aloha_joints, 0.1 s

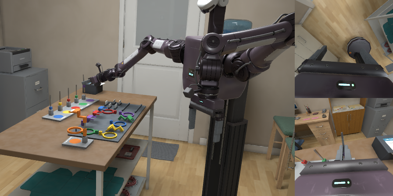R joints 63 95 -121 57 19 -11 -51, 331 -911 132, 57 -73 -37, -79 -61 0, 4. L joints -17 128 17 111 -71 31 128, 424 374 272, 0 0 -100, 0 -100 0, 110. Torso joints 739. Base. Camera 1118 1087 661, -53 -80 -28, -84 53 5
[-0.301, 2.226, 0.289, 1.940, -1.244, 0.545, 2.229, 1.00, 1.095, 1.665, -2.112, 1.003, 0.337, -0.201, -0.892, 0.04, 0.739, 0.000, 0.000, 0.000]

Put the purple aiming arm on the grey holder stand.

[-0.300, 2.225, 0.288, 1.941, -1.245, 0.544, 2.228, 1.00, 1.050, 1.604, -2.188, 0.959, 0.446, -0.288, -0.818, 0.00, 0.739, 0.000, 0.000, 0.000]
